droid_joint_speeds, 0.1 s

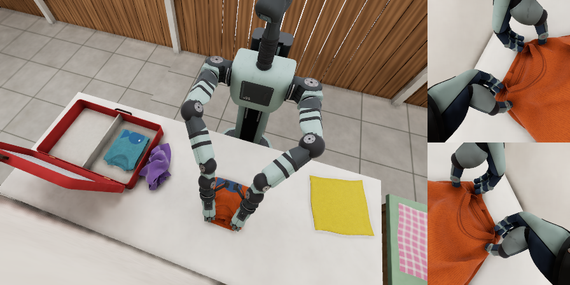R joints 102 4 49 61 35 -8 -42, 642 -37 38, -10 -2 -99, 93 35 -10, 32, tips 12 17 105, 18 61 105, 3 61 105, -10 62 102. L joints 100 13 58 66 43 0 -47, 638 82 38, -10 2 -99, -96 26 10, 31, tips 13 -18 104, 18 -61 105, 4 -61 105, -11 -62 102. Torso joints 688. Base. Camera 846 47 1082, -46 -16 -87, -33 94 0

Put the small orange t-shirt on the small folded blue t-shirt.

[-0.12, -0.03, -0.04, -0.06, -0.08, 0.05, -0.01, 0.60, 0.000, 0.000, 0.000, 0.000, 0.000, 0.000, 0.000, 0.000, 0.000, 0.000, 0.000, 0.000, -0.10, -0.01, -0.05, -0.03, -0.10, 0.04, -0.02, 0.61, 0.000, 0.000, 0.000, 0.000, 0.000, 0.000, 0.000, 0.000, 0.000, 0.000, 0.000, 0.000, 0.000, 0.000, 0.000, 0.00]
